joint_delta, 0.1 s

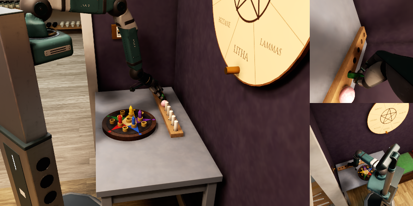R joints 13 87 82 -40 -55, 639 -156 58, 27 -57 -78, 89 46 -4, 4, tips 15 33 125, 16 59 126, 7 45 65. Torso joints 895. Base. Camera -519 -1061 782, 68 57 -46, 64 -77 1

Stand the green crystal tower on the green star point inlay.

R501454553493500496t501518494i503483493m500500499 B500500500
